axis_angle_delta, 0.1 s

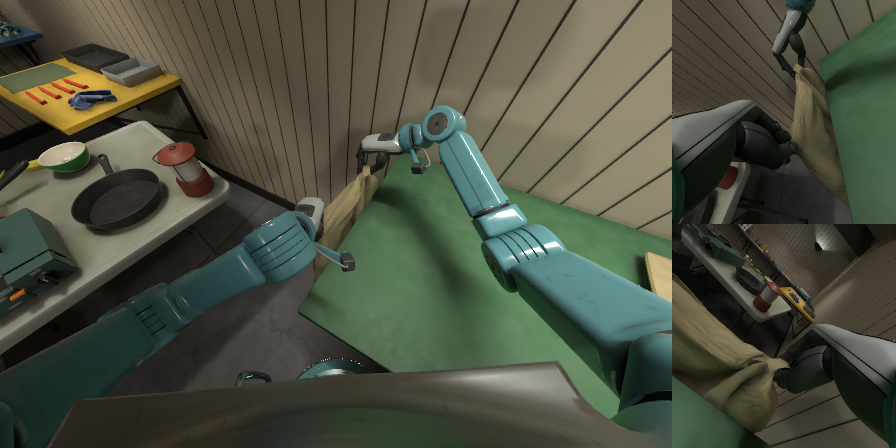R 613 -116 134, 12 21 -97, 52 82 24, 0, tips 21 41 123, 22 57 128, 4 48 124. L 419 20 136, 18 -3 -98, -97 13 -18, 0, tips 24 -46 120, 22 -57 127, 5 -37 120. Base. Head -4 54. Camera 142 -5 551, 58 -4 -81, -7 -100 0

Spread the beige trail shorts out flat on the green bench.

right position: -1.0 -1.6 -1.5; rotation: -0.79 0.46 0.41 1.2; thumb: -0.1 2.8 -1.5; index: -0.4 -3.1 -1.5; middle: 0.1 -0.9 -0.5
left position: -1.1 -1.6 -1.6; rotation: 0.05 0.71 -0.71 0.7; thumb: -0.5 -1.9 -1.0; index: -0.4 3.2 -1.4
base: 0.0 0.0 0.0
